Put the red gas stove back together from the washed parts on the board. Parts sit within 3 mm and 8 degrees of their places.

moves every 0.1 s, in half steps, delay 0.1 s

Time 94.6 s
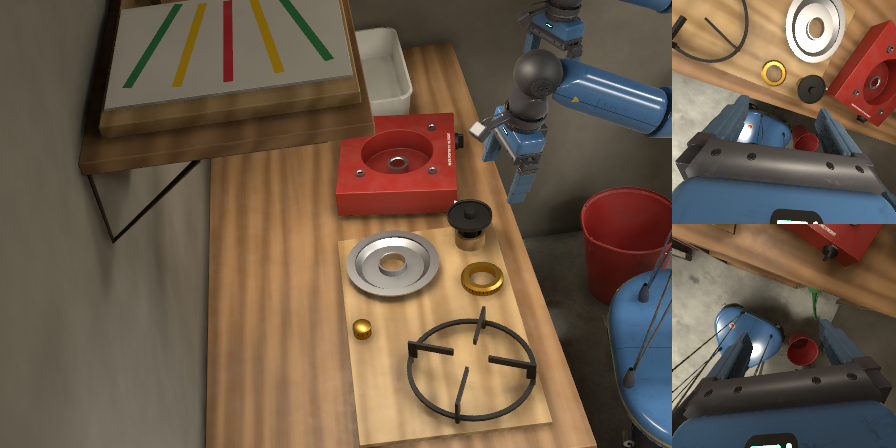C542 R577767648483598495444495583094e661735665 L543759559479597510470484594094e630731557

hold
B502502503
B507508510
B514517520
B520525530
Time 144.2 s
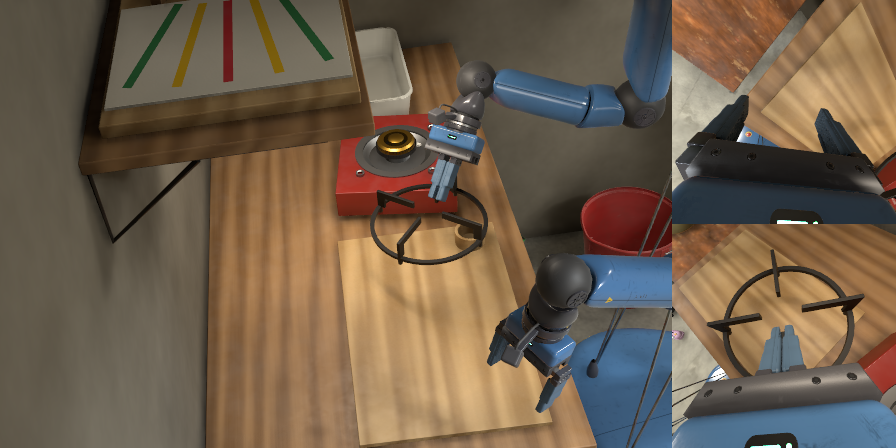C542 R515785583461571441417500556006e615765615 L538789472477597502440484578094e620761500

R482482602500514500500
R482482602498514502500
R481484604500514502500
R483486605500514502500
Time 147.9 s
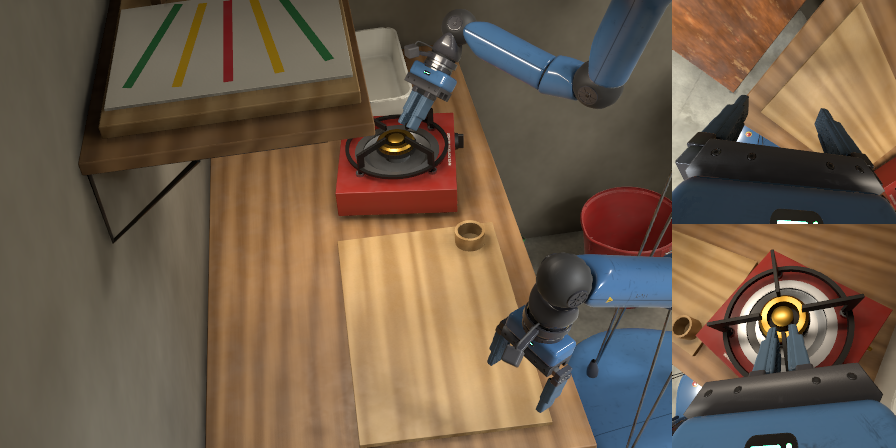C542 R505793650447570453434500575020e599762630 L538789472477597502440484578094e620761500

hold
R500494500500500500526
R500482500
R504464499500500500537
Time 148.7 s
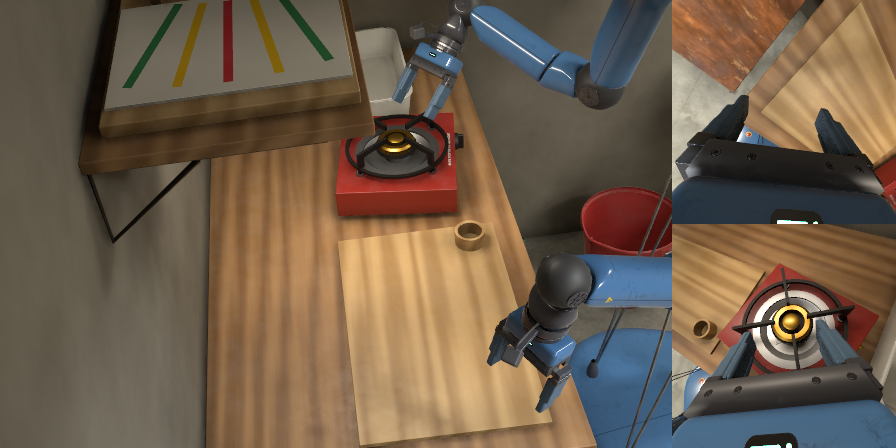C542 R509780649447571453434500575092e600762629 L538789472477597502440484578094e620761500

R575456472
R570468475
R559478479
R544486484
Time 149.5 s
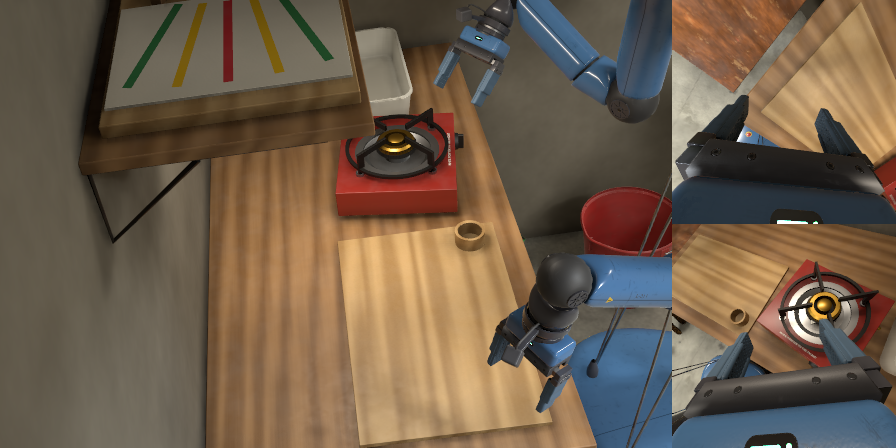C542 R531769641447571453434500575094e613765619 L538789472477597502440484578094e620761500

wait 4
R500500502
hold
R500500500
hold
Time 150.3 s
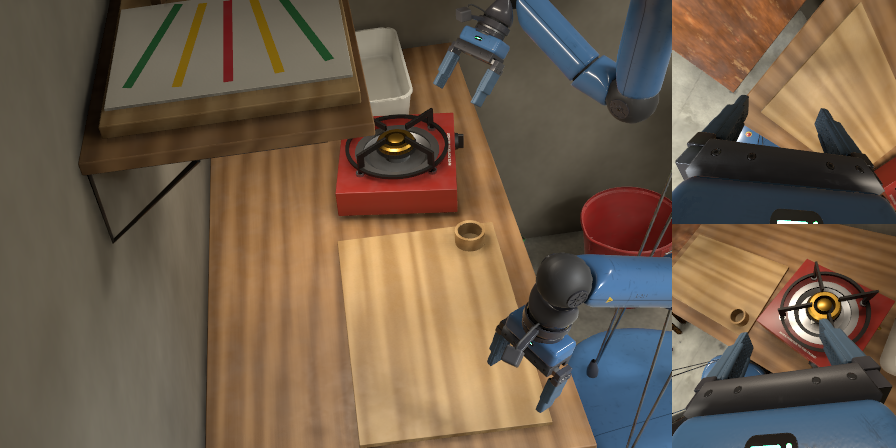C542 R530770641447570453434500575094e613765620 L538789472477597502440484578094e620761500

hold
hold
hold
hold
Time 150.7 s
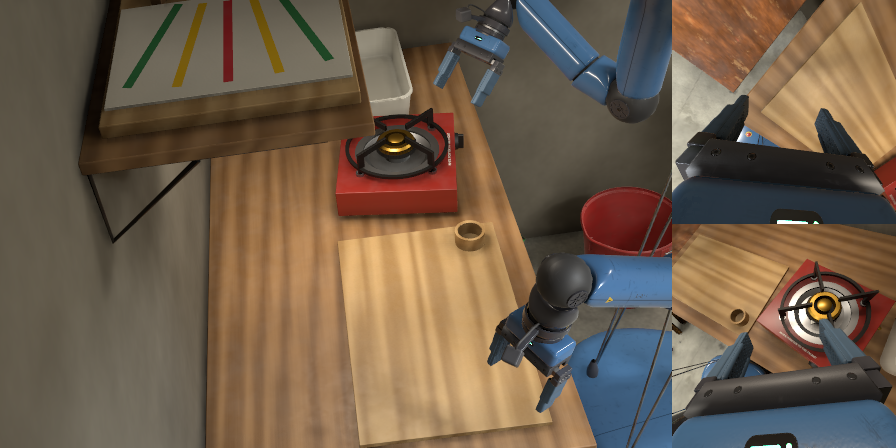C542 R530770641447570453434500575094e613765619 L538789472477597502440484578094e620761500

hold
hold
hold
hold
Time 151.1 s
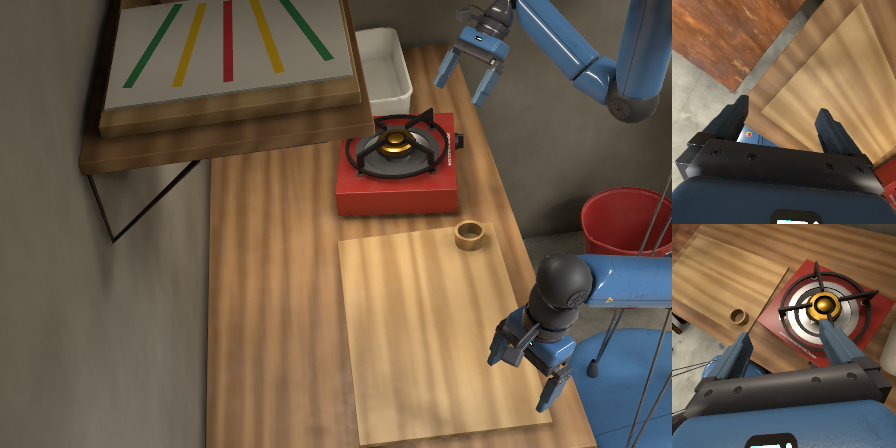C542 R530770641447570453434500575094e613765619 L538789472477597502440484578094e620761500

done
